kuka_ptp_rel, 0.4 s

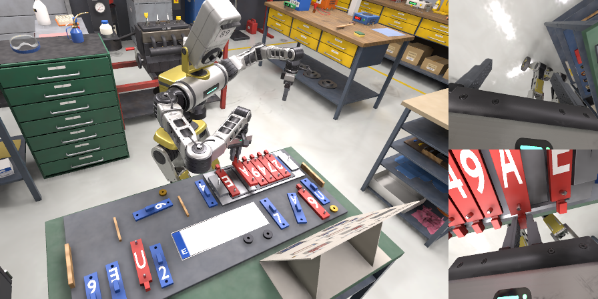R joints 84 32 -86 127 -93 98 125, 306 -89 70, -1 -8 -100, -49 -87 7, 14. L joints 145 89 -124 117 101 -108 44, 319 398 184, 0 0 -100, 24 -97 0, 110. Torso joints 386. Base. Camera 716 -914 860, -38 68 -63, 84 54 7

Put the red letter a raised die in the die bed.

R: PTP_REL {A1 -1.98, A2 0.09, A3 -1.93, A4 -0.25, A5 -3.17, A6 -1.40, A7 -0.29}
R: GRIP(0.0)
